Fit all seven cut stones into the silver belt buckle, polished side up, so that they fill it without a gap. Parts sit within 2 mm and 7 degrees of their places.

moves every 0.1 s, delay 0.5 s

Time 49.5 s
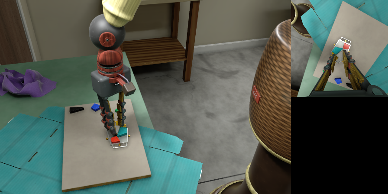C538 R480637392500600499422500437025e540481400

R502499501500501500508
hold
hold
R501498501
hold
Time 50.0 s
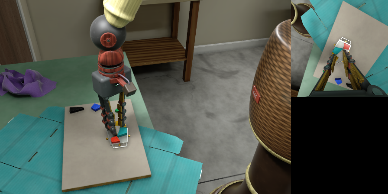C538 R480637392500600499422500437025e540481400

hold
hold
R501494501
R500490502
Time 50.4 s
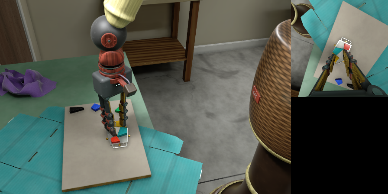C538 R481637392500600499422500438033e540481400

R492491507500503500500
R483494514500507500526
R470492522500512500500
R460488529500516500500
R457492533500518500500
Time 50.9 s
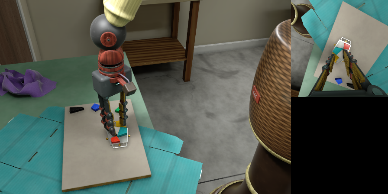C538 R480636392500600499422500438033e540480400

R457497532500518500500
R461502529500516501500
R466503525500514501500
R477504518500510501500
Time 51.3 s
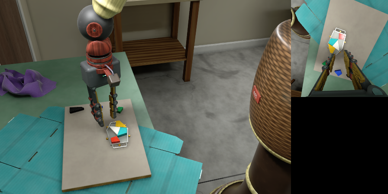C538 R470633399500600499414500448033e538481404

R486503511500506501500
R495501505
hold
hold
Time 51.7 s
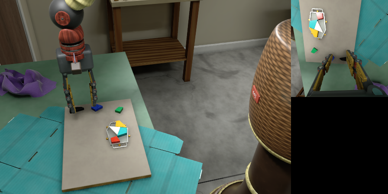C538 R452633412501600499404501472056e531491411

hold
R501503501
R501508500
R502510500
